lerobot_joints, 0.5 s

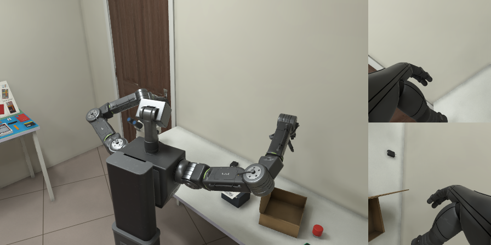R joints 32 114 -8 94 112 -70 -36, 408 -529 416, 17 -39 -91, 88 47 -3, 67, tips 12 -1 105, 20 79 106, 6 79 106, -9 34 55, -18 33 50. L joints 108 69 -75 123 72 -73 48, 503 232 383, 33 -7 -94, -93 16 -34, 64, tips 12 -1 105, 20 -78 105, 5 -78 106, -8 -33 55, -18 -33 49. Torso joints 685. Base. Camera -840 -680 1156, 77 44 -47, 50 -87 0
{"right_j1.pos": 31.8, "right_j2.pos": 114.1, "right_j3.pos": -8.4, "right_j4.pos": 94.4, "right_j5.pos": 112.0, "right_j6.pos": -70.2, "right_j7.pos": -36.1, "right_grip.pos": 83, "right_thumb_x.pos": 12.3, "right_thumb_y.pos": -0.8, "right_thumb_z.pos": 104.6, "right_index_x.pos": 20.3, "right_index_y.pos": 79.3, "right_index_z.pos": 105.7, "right_middle_x.pos": 5.7, "right_middle_y.pos": 78.5, "right_middle_z.pos": 105.9, "right_ring_x.pos": -8.7, "right_ring_y.pos": 33.6, "right_ring_z.pos": 55.2, "right_little_x.pos": -18.2, "right_little_y.pos": 32.8, "right_little_z.pos": 50.1, "left_j1.pos": 107.7, "left_j2.pos": 68.9, "left_j3.pos": -74.6, "left_j4.pos": 122.8, "left_j5.pos": 72.4, "left_j6.pos": -72.9, "left_j7.pos": 47.7, "left_grip.pos": 80, "left_thumb_x.pos": 12.1, "left_thumb_y.pos": -0.8, "left_thumb_z.pos": 104.6, "left_index_x.pos": 20.1, "left_index_y.pos": -77.6, "left_index_z.pos": 105.5, "left_middle_x.pos": 5.2, "left_middle_y.pos": -77.9, "left_middle_z.pos": 105.7, "left_ring_x.pos": -8.4, "left_ring_y.pos": -33.4, "left_ring_z.pos": 55.2, "left_little_x.pos": -17.7, "left_little_y.pos": -33.3, "left_little_z.pos": 49.4, "t1.pos": 684.5, "forward.pos": 0.0, "left.pos": 0.0, "turn_left.pos": 0.0}

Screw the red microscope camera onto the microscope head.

{"right_j1.pos": 44.1, "right_j2.pos": 113.6, "right_j3.pos": -28.5, "right_j4.pos": 95.8, "right_j5.pos": 109.0, "right_j6.pos": -63.6, "right_j7.pos": -31.1, "right_grip.pos": 83, "right_thumb_x.pos": 12.3, "right_thumb_y.pos": -0.8, "right_thumb_z.pos": 104.6, "right_index_x.pos": 20.3, "right_index_y.pos": 79.4, "right_index_z.pos": 105.7, "right_middle_x.pos": 5.6, "right_middle_y.pos": 78.7, "right_middle_z.pos": 105.9, "right_ring_x.pos": -8.7, "right_ring_y.pos": 33.6, "right_ring_z.pos": 55.1, "right_little_x.pos": -18.0, "right_little_y.pos": 32.8, "right_little_z.pos": 50.2, "left_j1.pos": 107.7, "left_j2.pos": 68.8, "left_j3.pos": -74.6, "left_j4.pos": 122.8, "left_j5.pos": 72.4, "left_j6.pos": -72.9, "left_j7.pos": 47.7, "left_grip.pos": 80, "left_thumb_x.pos": 12.1, "left_thumb_y.pos": -0.6, "left_thumb_z.pos": 104.6, "left_index_x.pos": 20.0, "left_index_y.pos": -77.2, "left_index_z.pos": 105.4, "left_middle_x.pos": 5.2, "left_middle_y.pos": -78.0, "left_middle_z.pos": 105.7, "left_ring_x.pos": -8.5, "left_ring_y.pos": -33.4, "left_ring_z.pos": 55.2, "left_little_x.pos": -17.5, "left_little_y.pos": -33.3, "left_little_z.pos": 49.5, "t1.pos": 684.5, "forward.pos": 0.0, "left.pos": -0.1, "turn_left.pos": 0.0}
